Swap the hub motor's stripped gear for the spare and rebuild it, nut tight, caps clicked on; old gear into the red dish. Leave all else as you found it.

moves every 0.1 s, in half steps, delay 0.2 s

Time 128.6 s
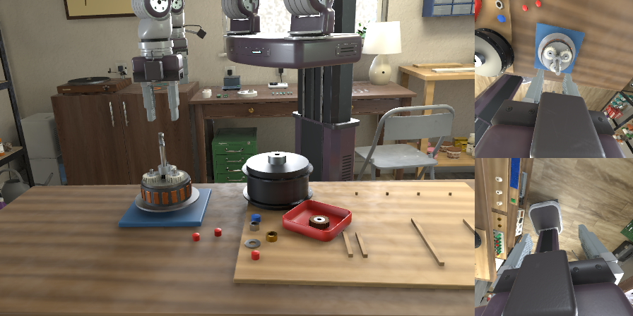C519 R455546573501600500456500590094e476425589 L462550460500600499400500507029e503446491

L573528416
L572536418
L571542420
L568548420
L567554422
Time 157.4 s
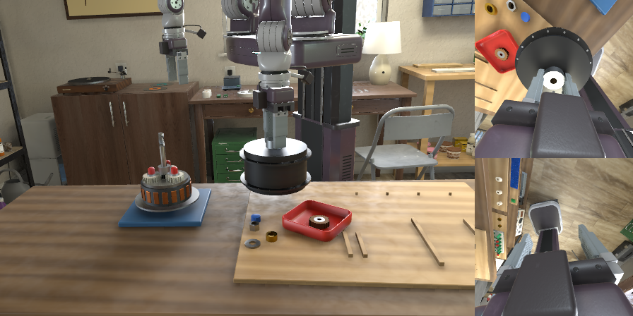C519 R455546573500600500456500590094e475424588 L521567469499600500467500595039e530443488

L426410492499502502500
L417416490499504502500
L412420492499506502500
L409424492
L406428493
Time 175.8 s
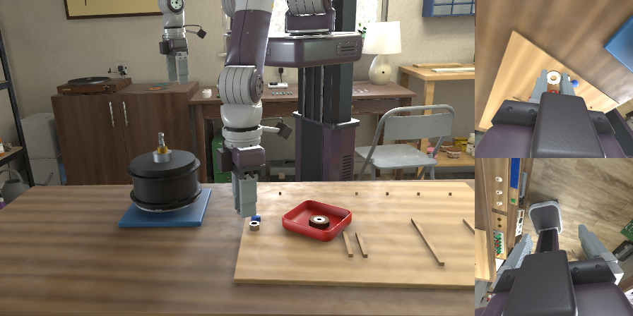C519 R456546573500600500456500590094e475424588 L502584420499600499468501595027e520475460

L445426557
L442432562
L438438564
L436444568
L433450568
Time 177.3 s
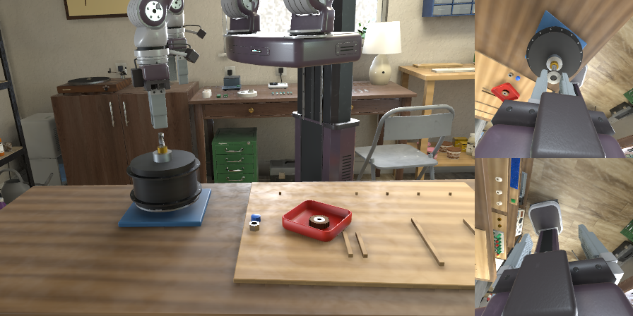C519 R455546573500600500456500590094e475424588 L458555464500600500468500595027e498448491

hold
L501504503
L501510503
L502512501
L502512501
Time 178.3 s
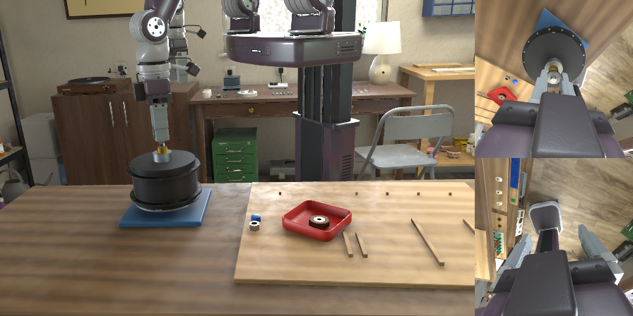C519 R455546573500600500456500590094e475424588 L458563464500600500468500595027e496452490

hold
hold
L503500502500500500516
hold
hold
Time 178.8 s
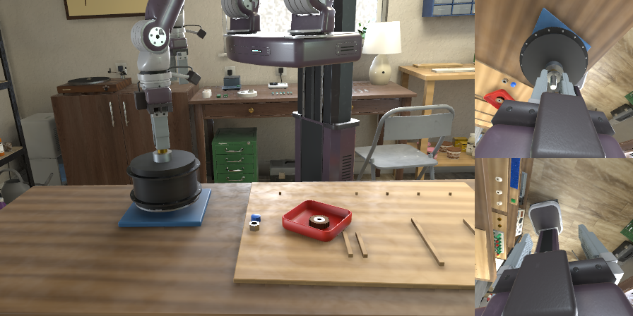C519 R455546573500600500456500590094e475424588 L458566464499600500468500595027e495456489

hold
L501494503
L501484503
L502470501
L503450499500498500500
L505436496500492500500
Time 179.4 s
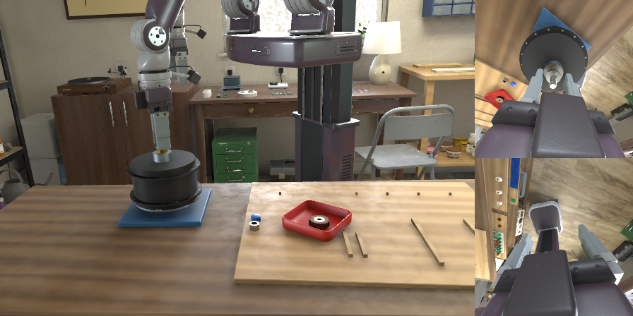C519 R455546573500600500456500590094e475424588 L458565464499600500468500595043e495455490

L522446488500484500500
L540464476500474500490
Re497500498 L557486466501468498500e534490485
L565502460501464498500
L567516458499464497500
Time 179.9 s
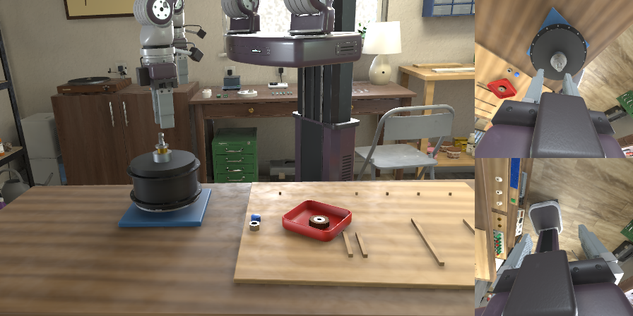C519 R455546573500600500456500590094e475424588 L462553461499600500458500591033e501445490

L567522458498464499500
L564528461498462499500
L563530463498462499500
L563534463500464500500
L560540463500464500500
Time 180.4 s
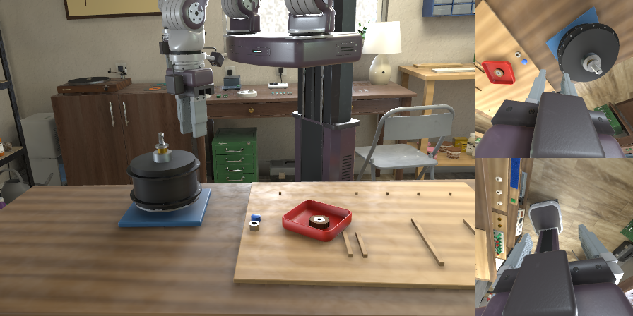C519 R455546573500600500456500590094e475424588 L479557450499600500430500571033e510447483

L558544464498462499500
L554546466498462499500
L552550470498464499500
L548556472498464499500
L544560474498464499500
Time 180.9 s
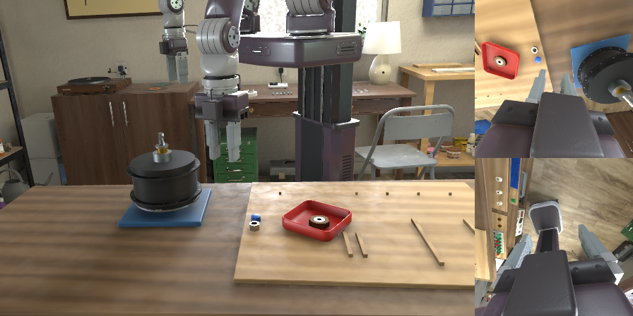C519 R455546573500600500456500590094e475424588 L495569440500600500410499543033e516454474

L539564478498464499500
L531568482498464499500
L522570488497466501500
L512556493497472501500
L506536499497482501500
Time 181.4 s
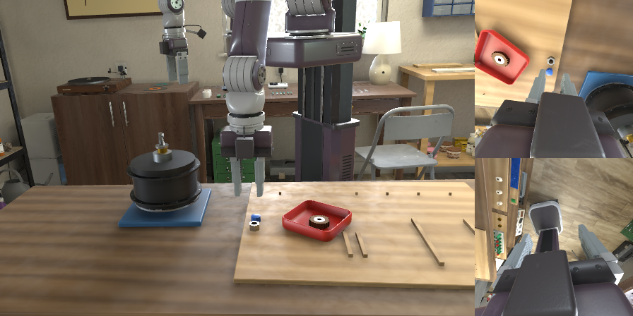C519 R456546573500600500456500590094e475424588 L506586433500600501401500511033e520468465

L502516501497492501500
hold
hold
L499498502500500500500
hold
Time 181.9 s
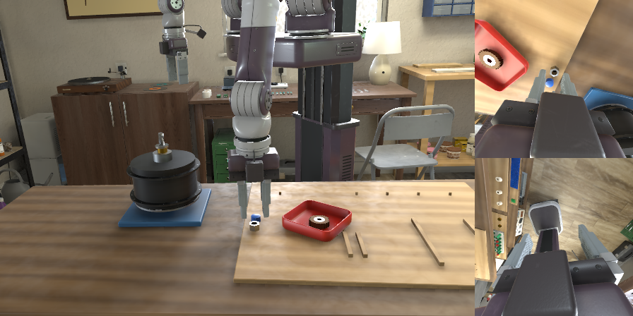C519 R455546573500600500456500590094e475424588 L507595432500600500400500496033e521476463

hold
L501514503
L501530503
L501534503
L499526502
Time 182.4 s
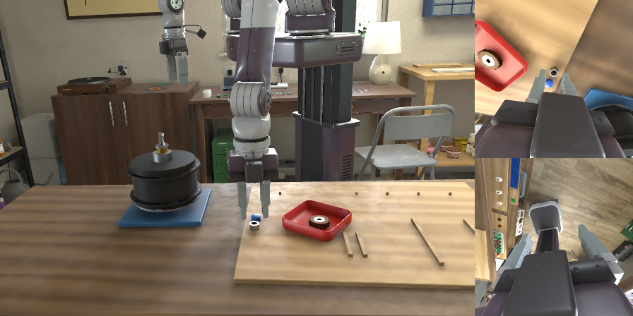C519 R455546573500600500456500590094e475424588 L507596432500600500400500496033e521477462

L501512503
hold
hold
L501498503500500500467
hold
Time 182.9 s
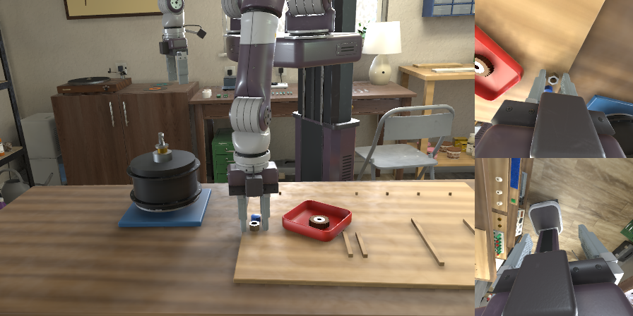C519 R455546573500600500456500590094e475424588 L507602432500600500400500496033e520483462

hold
hold
L502496501
L502482501498496499500
L499464504500490500500
L493438507500478500500
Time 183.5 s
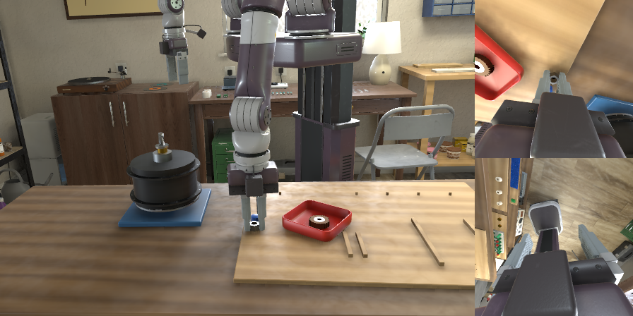C519 R455546573500600500456500590094e475424588 L507602432500600500400500496018e520483462

L487420513500468500500
L475412519500462500500
L466414525501460498500
L458420530503460499500
L453426534502462501500
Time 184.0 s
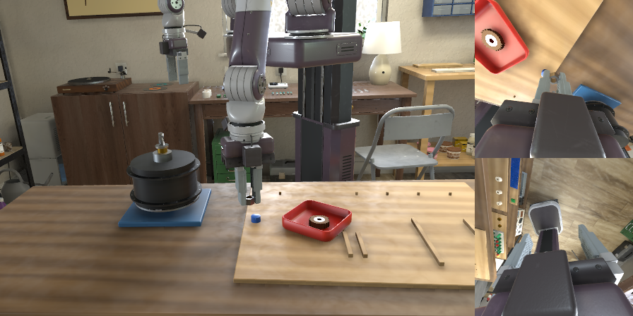C519 R456546573500600500456500590094e475424588 L504586434500600499403500474018e519468466

L447430537500462500500
L443434542501460498500
L439440544503460499500
L437444544502460501500
L434450545502460501500
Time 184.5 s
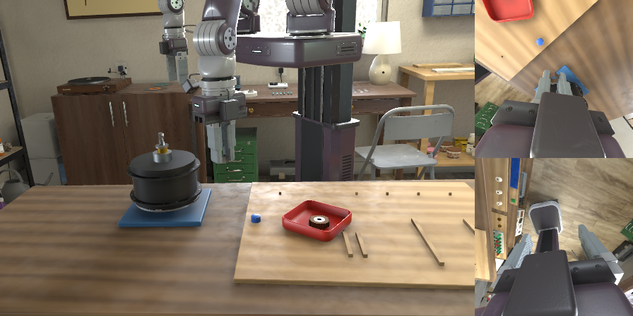C519 R455546573500600500456500590094e475424588 L491567442501600499419500441018e514452476

L432454548502460501500
L428460550500460500500
L426468549500460500500
L426480549502462501500
L432494548502464501500
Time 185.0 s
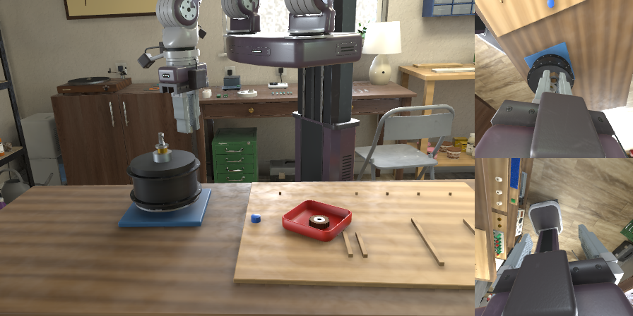C519 R455546573500600500456500590094e475424588 L473554454501600499446500416018e506445487

L453510534500472500500
L476520518500482500500
L491516506501490503500
hold
hold
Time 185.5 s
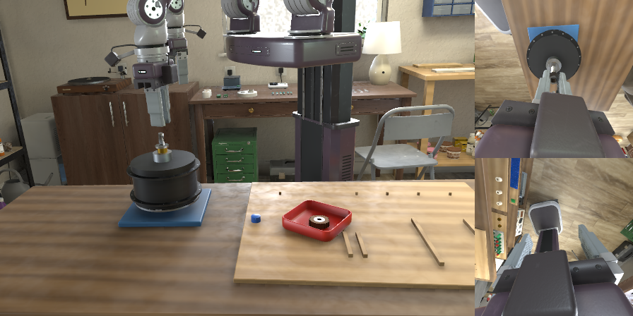C519 R455546573500600500456500590094e475424588 L458554463501600500471500404018e498448492

hold
L502504504
L501510503
L502512501
L502512501
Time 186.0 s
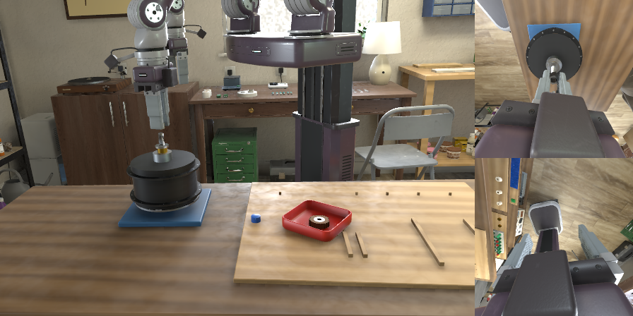C519 R455546573500600500456500590094e475424588 L458555464500600500473500404018e498449492

L502516501
L502522501
L502524501
L502522501
L502512501
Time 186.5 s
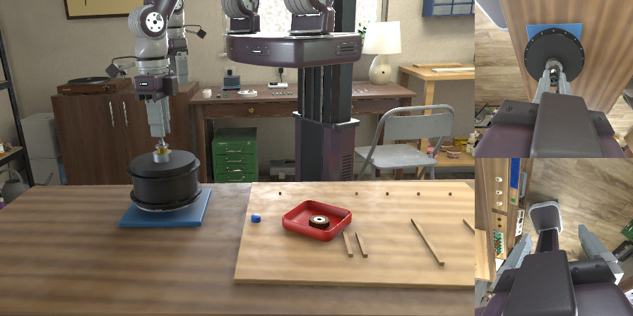C519 R455546573500600500456500590094e475424588 L458560464500600500473500404018e497452491

L503504502
L503500502
hold
L503500502500508500500
L503500502500546500500
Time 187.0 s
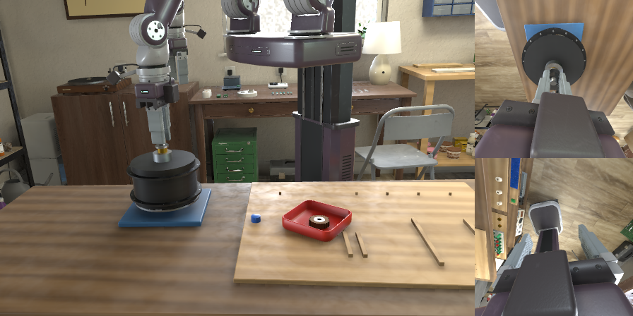C519 R455546573500600500456500590094e475424588 L458564464500600500473500404018e496454490

L503500502500588500500
L503500502500608500500
L503500502500610500500
L503500502500612500500
L503500502500612500500
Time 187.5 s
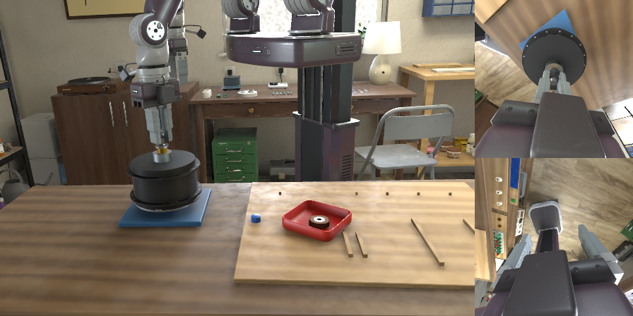C519 R455546573500600500456500590094e475424588 L458564464500600500421500438018e496454490

L503500502500610500500
L503500502502610501500
L503500502502612501500
L503500502500610500500
L503500502500610500500
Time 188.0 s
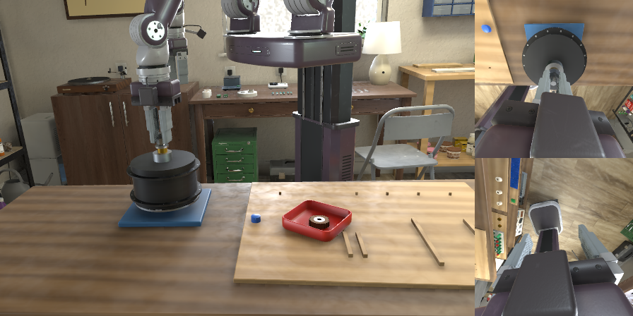C519 R455546573500600500456500590094e475424588 L458564464500600499406500535018e496454490

L503500502500610500500
L503500502500610500500
L503500502502612501500
L503500502502612501500
L503500502500610500500
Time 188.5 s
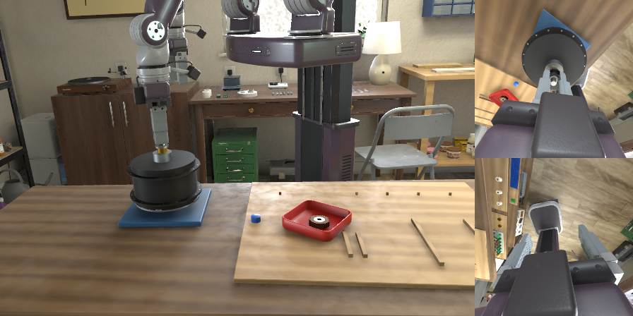C519 R455546573500600500456500590094e475424588 L458564464500600499482501598018e496454490

L503500502500610500500
L503500502500610500500
L503500502500610500500
L504500501502610501500
L504500501502610501500
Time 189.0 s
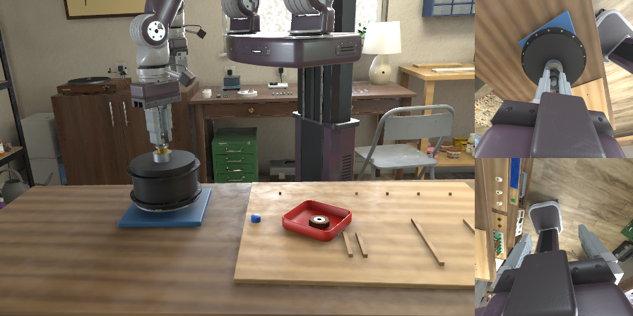C519 R455546573500600500456500590094e475424588 L458564464499600500574500567018e496454490

L504500501500602500512
L503500502500566500500
hold
hold
L500498500500492500500
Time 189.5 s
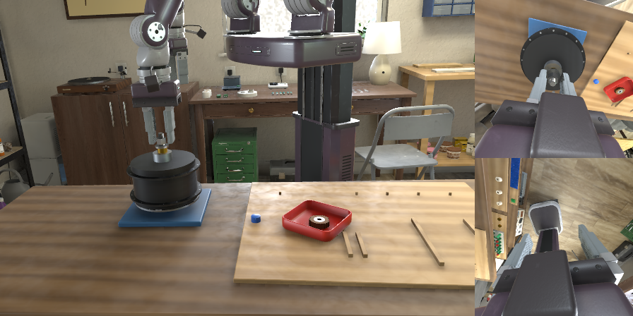C519 R455546573500600500456500590094e475424588 L458564464500600501600500493030e496454490

L500498500500454500500
L502498501500412500500
L502498501498390499500
L502498501498386499500
L502498501500386500500
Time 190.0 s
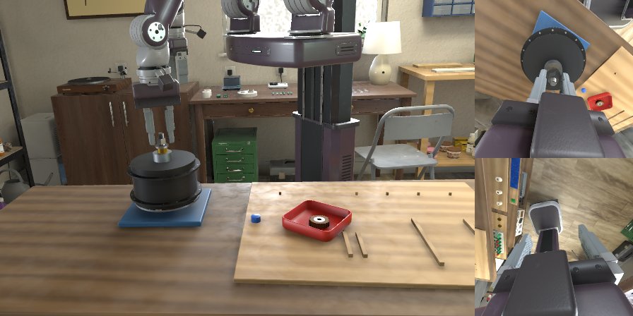C519 R455546573500600500456500590094e475424588 L458564464500600501593500536030e496454490

L502498501500388500500
L502498501500388500500
Re497500498 L502498501498388499500e502506504
L502498501498388499500
L501498503500386500500
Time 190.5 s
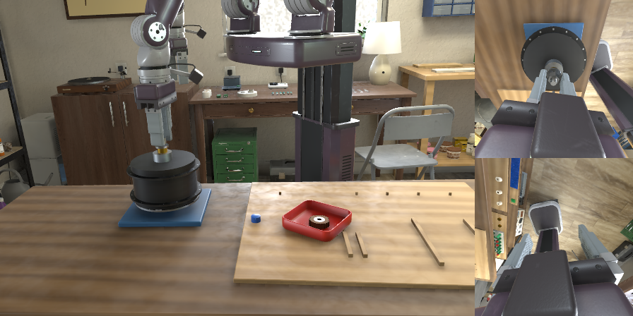C519 R455546573500600500456500590094e475424588 L458564464499600500516500599030e496454490

L501498503500386500500
L502498501500386500500
L502498501500388500500
L503498502500388500500
L503498502500388500500
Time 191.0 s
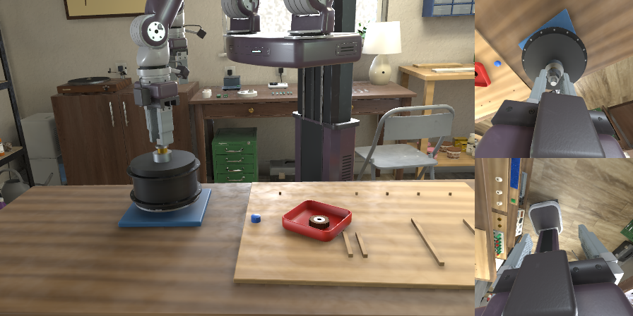C519 R455546573500600500456500590094e474424588 L458564464500600499422500563030e496454490

L502498501500388500500
L502498501500386500500
L502498501500386500500
L502498501500388500500
L502498501498396499500
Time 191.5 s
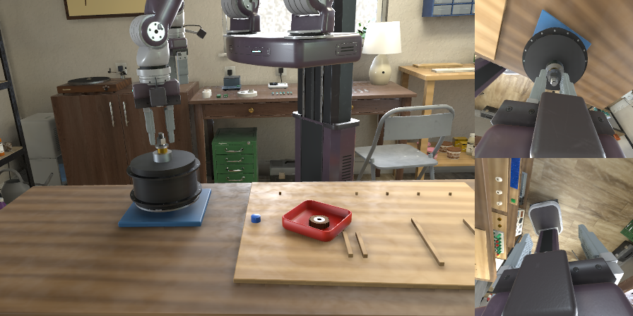C519 R455546573500600500456500590094e474424588 L458564464500600500407500464030e496454490

L501498503498434499500
L501498503500476500500
hold
L502498501499500502470
hold
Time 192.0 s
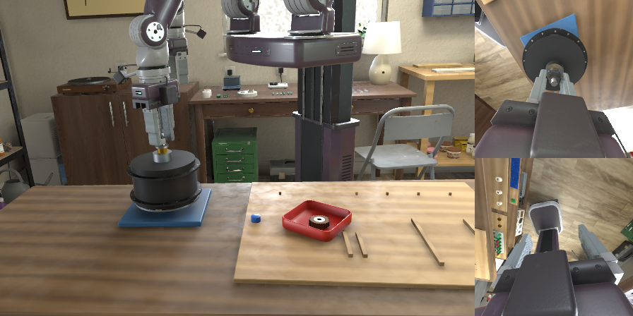C519 R455546573500600500456500590094e474424588 L458564464501600500444501417030e496455490

L502498501
hold
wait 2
L503498502501548498500
L503498502501594498500
L503498502500612500500
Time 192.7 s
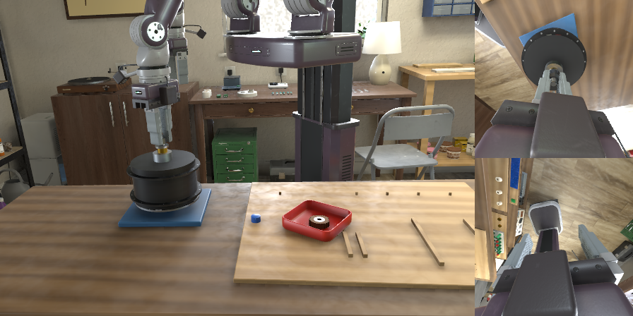C519 R455546573500600500456500590094e474424588 L458564464500600499444500417019e496454490

L503498502502612501500
L503498502502612501500
L503498502500612500500
L503498502500612500500
L503498502500614500500
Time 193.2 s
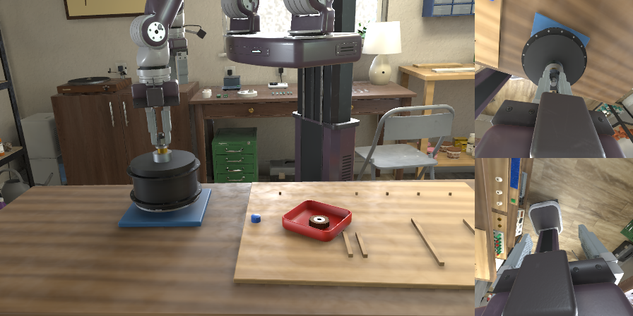C519 R455546573500600500456500590094e474424588 L458564464500600499400500498018e496454490

L503498502500614500500
L503498502500612500500
L503498502500612500500
L503498502500614500500
L503498502502614501500
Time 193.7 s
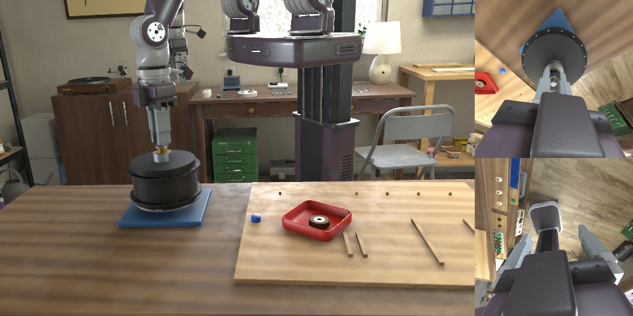C519 R455546573500600500456500590094e474424588 L458564464500600499448500586018e496454490

L503498502502612501500
L503498502500612500500
L503498502500612500500
L503498502500612500500
L503498502502614501500
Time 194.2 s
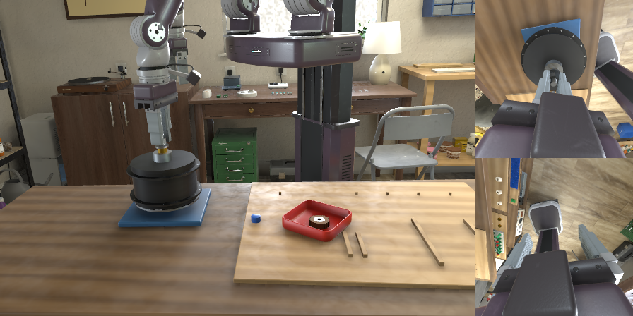C519 R455546573500600500456500590094e474424588 L458564464499600500549500587018e496454490

L503498502502614501500
L503498502500604500512
L503498502500566500500
hold
L502498501500504500500
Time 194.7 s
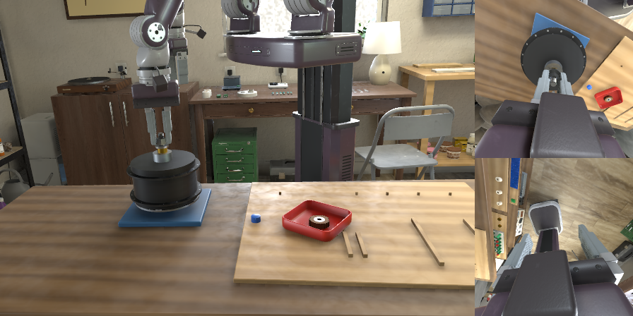C519 R455546573500600500456500590094e474424588 L458564464500600500600500504030e496454490

L500498500500492500500
L500498500500452500500
L502498501500410500500
L503498502500392500500
L502498501498388499500
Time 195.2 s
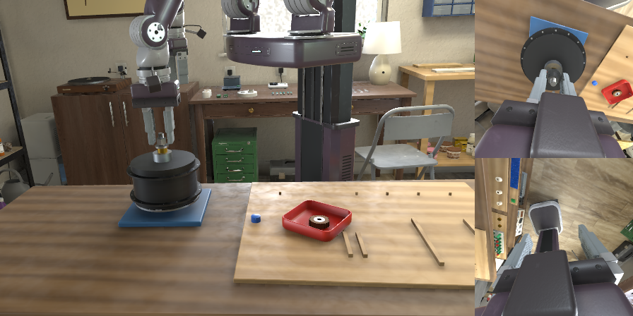C519 R455546573500600500456500590094e474424588 L458564464500600501600500507030e496454490

L502498501498388499500
L502498501500388500500
L502498501500386500500
L502498501500386500500
L501498503500388500500
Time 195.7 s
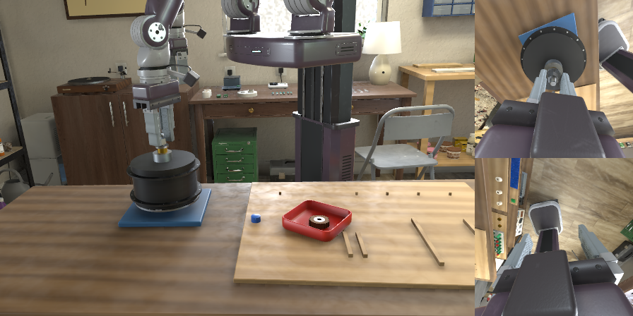C519 R455546573500600500456500590094e474424588 L458564464499600500546500589030e496454490

L502498501500388500500
L502498501500386500500
L502498501500386500500
Re497500498 L502498501500388500500e502508504
L502498501501388498500
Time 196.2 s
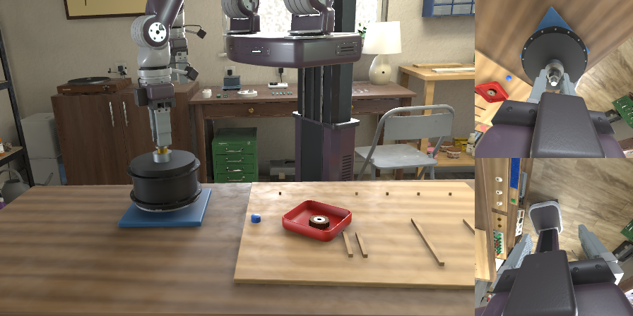C519 R455546573500600500456500590094e474424588 L458564464499600500446500584030e496454490

L501496503501388498500
L501498503498388499500
L502498501498388499500
L502498501500386500500
L502498501500386500500
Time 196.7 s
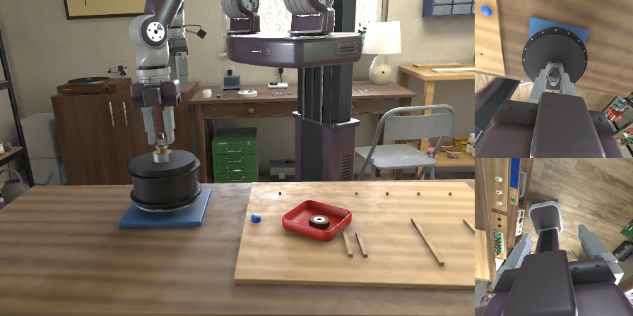C519 R455546573500600500456500590094e474424587 L458564464500600500400500495030e496455490

L503500502498394499500
L503498502498434499500
hold
hold
L502498501499500502470
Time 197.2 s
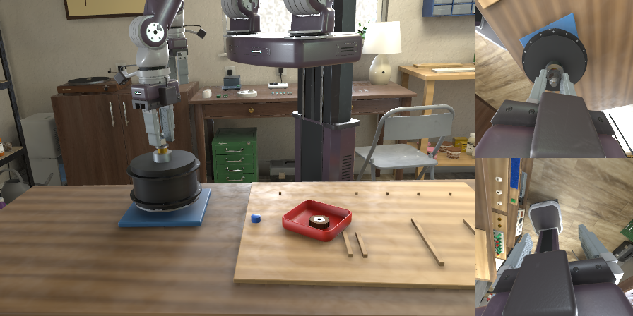C519 R455546573500600500456500590094e474424587 L458564464501600500443501418030e496455490

hold
hold
hold
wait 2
L503498502500548500500
L503498502500594500500
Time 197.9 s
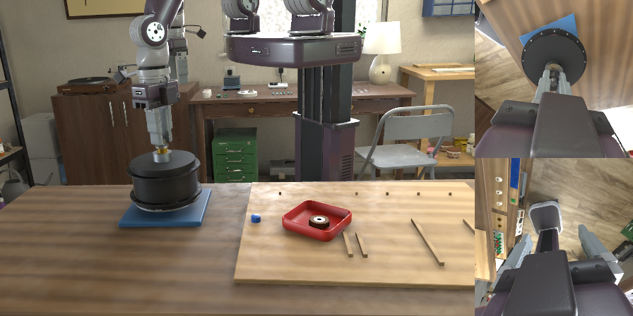C519 R455546573500600500456500590094e474424587 L458564464500600499444500417018e496455490

L503498502502612501500
L503498502502614501500
L503498502500614500500
L503498502500614500500
L503498502500614500500
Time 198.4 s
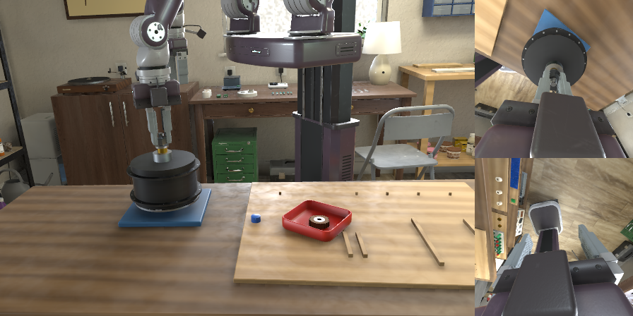C519 R455546573500600500456500590094e474424587 L458564463500600499403500477018e496454490

L503498502500614500500
L503498502500614500500
L503498502503614499500
L503498502503614499500
L505498503500616500500
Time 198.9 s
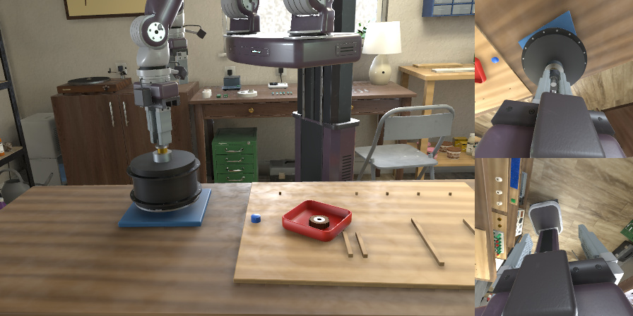C519 R455546573500600500456500590094e474424587 L458564464499600499431500573018e496454490

L503498502500616500500
L503498502500614500500
L503498502502614501500
L503498502502614501500
L504498501500614500500
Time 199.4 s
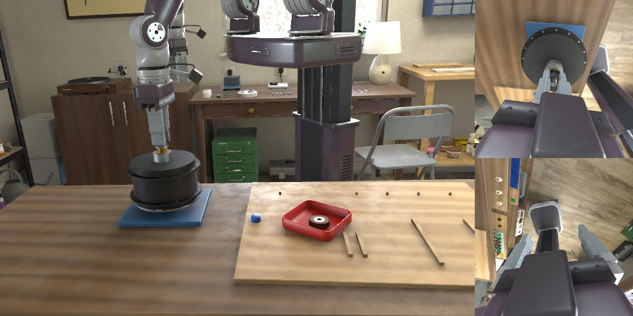C519 R455546573500600500456500590094e474424587 L458564464499600500529501596018e496454490

L504498501500614500500
L504498501500612500500
L504498501502606501512
L504498501502568501500
hold
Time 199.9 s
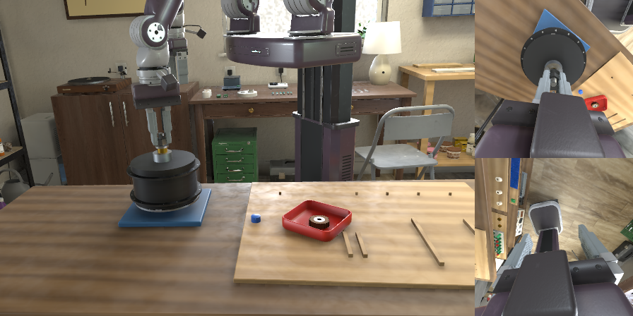C519 R455546573500600500456500590094e474424587 L458564464500600500597500523018e496455490

hold
L499498502500492500500
L499498502498454499500
L502498501498412499500
L502498501500392500500
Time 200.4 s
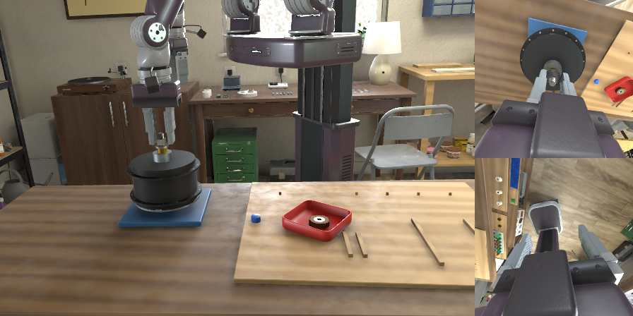C519 R455546573500600500456500590094e474424587 L458564464500600501600500495030e496455490

L502498501500388500500
L502498501498386499500
L502498501498386499500
L501498503500388500500
L501498503500388500500
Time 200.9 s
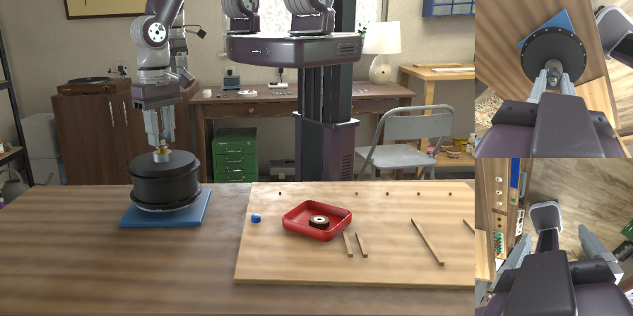C519 R455546573500600500456500590094e474424587 L458564464500600500563500578030e496454490

L502498501500388500500
L502498501500386500500
L502498501500386500500
L503498502500388500500
L503498502500388500500
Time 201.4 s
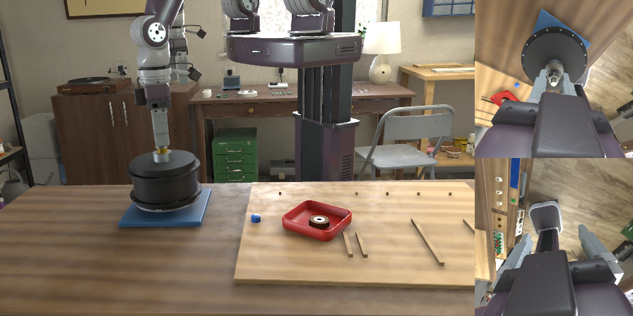C519 R455546573500600500456500590094e474424587 L458564464499600500464500593030e496454490

L502498501500388500500
L502498501500388500500
L502498501500388500500
L501498503500386500500
L501498503500386500500
